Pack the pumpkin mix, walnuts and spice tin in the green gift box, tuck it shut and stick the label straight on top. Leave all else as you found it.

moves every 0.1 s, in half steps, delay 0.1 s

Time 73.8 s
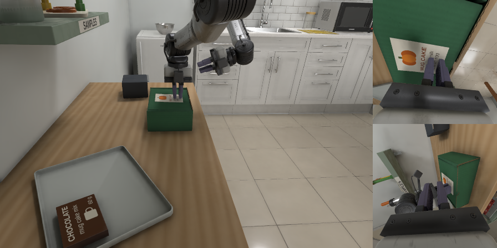C528 R514559483406534492534594503013e542492549 L495580456500600500600500509009e519497388

hold
hold
R500500500500500500540 L498486501
R500500500500500500540 L497466499500500500540
R500500500500500500540 L498450495500500500540
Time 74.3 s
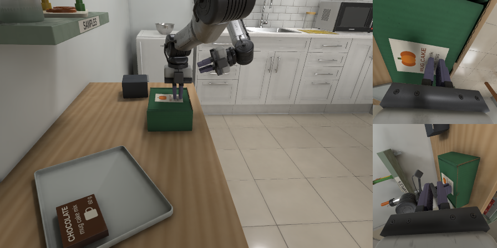C528 R514559483406534492534594503015e542492549 L494577456500600500600500509009e520496386

R500500500500500500540 L499444487500500500540
R500500500500500500540 L498434477500500500540
R500500500500500500540 L495424465500500500540
R500500500500500500540 L494422457500500500540
R500500500500500500540 L493426455500500500540e499484444
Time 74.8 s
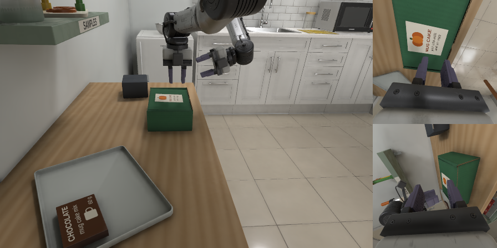C528 R514559483406534492534594503060e542492549 L494559449500600500600500509040e523493375

R500500500500500500534 L495442463500500500540e498486455
L496462476500500500540
L499482487500500500536
L500494496
hold
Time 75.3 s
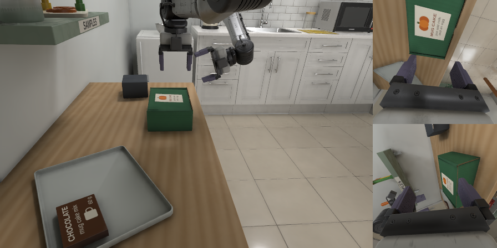C528 R514559483406534492534594503094e542492549 L493550444500600501600500509089e523491368

hold
hold
hold
hold
hold
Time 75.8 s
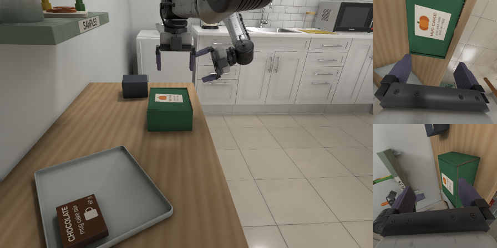C528 R514559483406534492534594503094e542492549 L493550444500600500600500509094e523491368

hold
hold
hold
hold
hold
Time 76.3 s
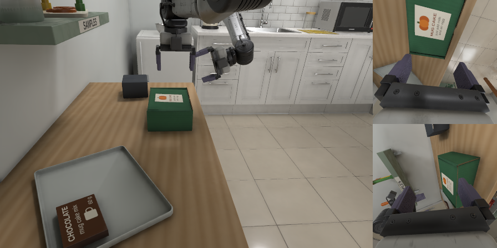C528 R514559483406534492534594503094e542492549 L493550444500600500600500509094e523491368

done
